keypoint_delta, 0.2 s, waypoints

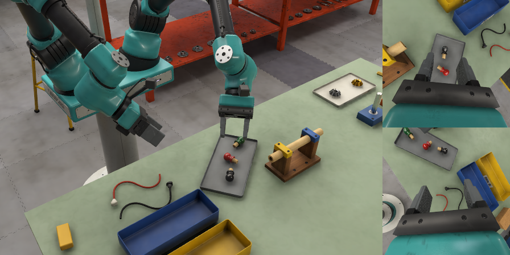R -100 645 778, 75 65 -13, 16 -37 -91, 70. L 110 687 826, -12 63 -77, -99 1 16, 50. Camera 1664, -1 63 78, 100 1 0

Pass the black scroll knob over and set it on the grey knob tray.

done
